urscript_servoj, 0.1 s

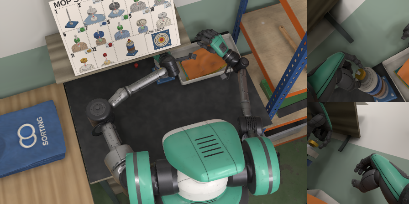R joints 46 5 5 45 115 -58 -105, 710 -119 134, 62 71 -34, 27 21 94, 20, tips 15 29 124, 21 64 125, 4 65 125, -12 64 122, -28 67 109. L joints 89 26 -86 92 33 -81 82, 629 58 171, 24 5 -97, -94 -22 -25, 18, tips 2 -24 124, 28 -69 126, 7 -44 70, -10 -41 63, -22 -40 57. Torso joints 250. Base. Camera -278 143 1709, 41 -1 -91, -12 -99 -4
servoj([0.8089, 0.0876, 0.0877, 0.7780, 2.0074, -1.0104, -1.8260]) # right
rq_move(201) # right
set_thumb([0.015, 0.029, 0.124]) # right
set_index([0.021, 0.064, 0.125]) # right
set_middle([0.004, 0.065, 0.125]) # right
set_ring([-0.012, 0.064, 0.122]) # right
set_little([-0.028, 0.067, 0.109]) # right
servoj([1.5563, 0.4624, -1.5016, 1.6069, 0.5695, -1.4211, 1.4389]) # left
rq_move(208) # left
set_thumb([0.002, -0.024, 0.124]) # left
set_index([0.028, -0.069, 0.126]) # left
set_middle([0.007, -0.044, 0.070]) # left
set_ring([-0.010, -0.041, 0.063]) # left
set_little([-0.022, -0.040, 0.057]) # left
set_torso([0.250])
set_base([0.000, 0.000, 0.0000])

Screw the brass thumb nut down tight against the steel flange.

set_thumb([0.015, 0.029, 0.125]) # right
set_ring([-0.012, 0.065, 0.122]) # right
rq_move(193) # left
set_thumb([0.015, -0.021, 0.124]) # left
set_index([0.015, -0.071, 0.125]) # left
set_ring([-0.010, -0.041, 0.062]) # left
set_little([-0.021, -0.040, 0.056]) # left
set_base([0.000, 0.000, -0.0004])
